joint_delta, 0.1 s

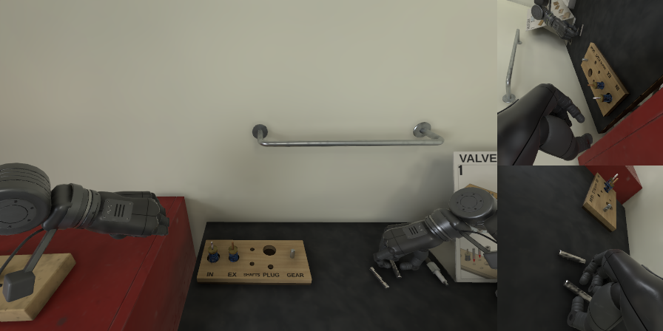R joints 82 45 -71 63 112 -78 -80, 585 -276 2, 7 0 -100, 0 100 0, 10, tips 17 29 106, 18 65 108, 7 43 74, -10 40 66, -21 39 59. L joints 92 79 -68 125 93 -55 -43, 470 263 167, 56 12 -82, -21 98 0, 9, tips 15 -30 124, 15 -64 126, 7 -44 74, -10 -40 66, -21 -39 60. Torso joints 193. Base. Head 9 20. Camera 164 14 503, 87 14 -48, 15 -99 -2

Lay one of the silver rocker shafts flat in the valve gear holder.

R499500500500500501500499t500500500i499500500m500500500r500500500l500500500 L500500500500500500500499t500500500i500500499m500500500r500500500l500500500
